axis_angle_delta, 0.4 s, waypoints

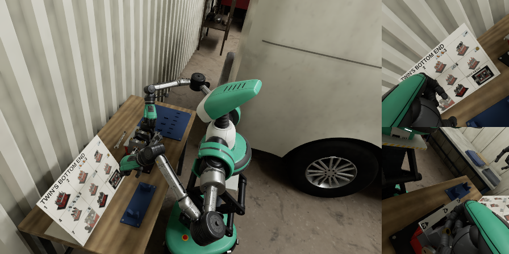R 449 -116 177, 0 -1 -100, -44 90 -1, 0, tips 18 35 105, 19 57 107, 6 43 71, -10 40 63, -21 39 57. L 381 340 282, 0 1 -100, -100 1 1, 22, tips 15 -21 124, 15 -72 125, 6 -43 74, -10 -40 66, -21 -39 60. Base. Camera 96 935 1112, 9 -77 -63, -96 -23 14

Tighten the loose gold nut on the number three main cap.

right position: 0.1 -0.2 0.2; rotation: 0.00 -0.01 -1.00 49.4; gripper: 0.0; thumb: 0.2 1.4 -0.7; index: 0.3 -1.4 -0.9; middle: 0.0 0.0 -0.5; ring: 0.0 0.0 -0.5; little: 0.1 0.0 -0.3
left position: 0.0 0.0 0.0; gripper: 2.2; thumb: 0.0 0.0 0.0; index: 0.0 0.0 0.0; middle: 0.0 0.0 -0.1; ring: 0.0 0.0 0.0; little: 0.0 0.0 0.0
base: 0.0 0.0 0.0
